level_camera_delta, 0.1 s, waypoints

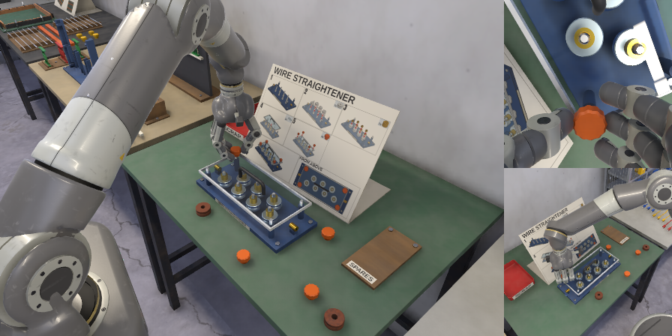R -69 632 943, 0 100 0, -99 0 -17, 27, tips 0 -25 175, 30 19 177, 0 26 179, -30 18 177. Base. Camera 725, -2 60 80, 100 4 0

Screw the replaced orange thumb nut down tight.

R499499500500576500486t500510497i500500500m500489498r500500500 B500500500
